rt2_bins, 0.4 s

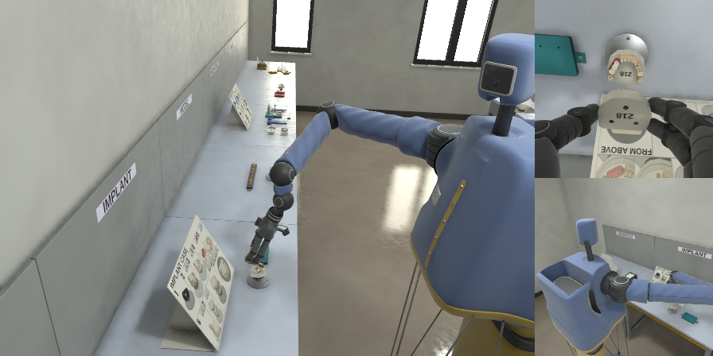R 703 -290 142, 40 0 -92, -1 100 0, 59, tips 0 -41 176, 15 40 178, -15 41 178. Base. Camera 607 1045 1139, 3 -89 -45, -100 -6 4

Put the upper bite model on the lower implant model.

0 112 128 112 129 133 132 180 128 128 128 128 128 128 128 128 128 128 128 128
